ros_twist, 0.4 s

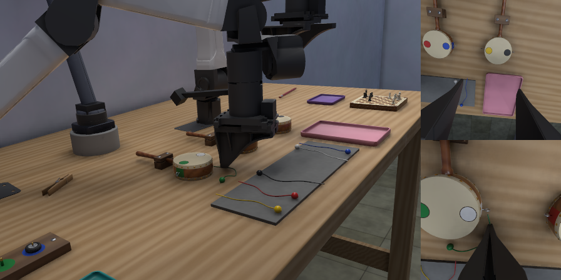R 308 71 12, 0 0 -100, -38 93 0, 0. L 274 308 169, -1 -2 -100, 1 100 -2, 75. Camera 742 -414 256, -66 69 -30, 73 68 -6

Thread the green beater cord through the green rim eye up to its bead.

right_twist: {linear: {x: 0.044, y: -0.015, z: 0.038}, angular: {x: 0.16, y: 0.04, z: -0.12}}
right_gripper: {position: 0.000}
left_twist: {linear: {x: 0.000, y: 0.000, z: 0.000}, angular: {x: 0.00, y: 0.00, z: 0.00}}
left_gripper: {position: 0.075}
